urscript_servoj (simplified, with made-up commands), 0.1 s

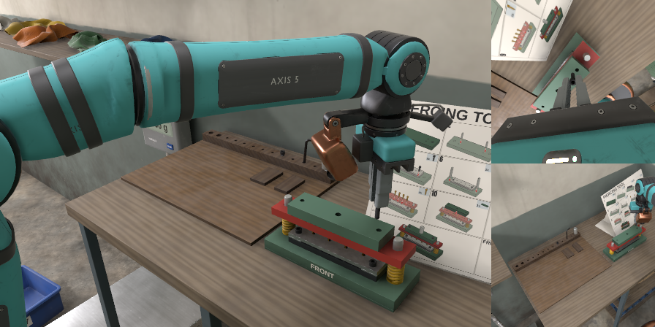R joints 39 4 92 0 84 -164, 555 -405 174, 1 0 -100, -82 -57 -1, 12. Base. Camera -111 -486 572, 81 39 -45, 40 -91 -6
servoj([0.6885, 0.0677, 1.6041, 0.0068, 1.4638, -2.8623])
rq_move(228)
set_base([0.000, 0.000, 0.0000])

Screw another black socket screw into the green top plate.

servoj([0.7009, 0.0666, 1.6131, 0.0018, 1.4608, -2.8973])
rq_move(255)
set_base([0.000, 0.000, -0.0003])
